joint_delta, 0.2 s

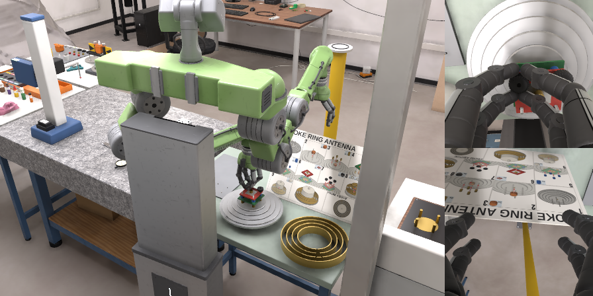R joints 2 26 87 1 117 152 25, 590 -214 344, 0 0 -100, 0 100 0, 100, tips 18 -58 146, 18 58 147, -18 58 147, -18 -58 147. L joints -41 -37 88 52 47 -129 165, 349 -38 124, -1 0 -100, -22 -97 0, 0, tips 18 9 146, 18 -7 147, -18 -7 147, -18 7 147. Torso joints 831. Base. Camera -971 -641 1139, 76 41 -50, 47 -88 -2

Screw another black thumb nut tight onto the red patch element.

R500499502500500500500501t500500501i500500500m500500500r500500500 L499499491514500501445499t500490495i500517491m500515492r500485492 B500500500
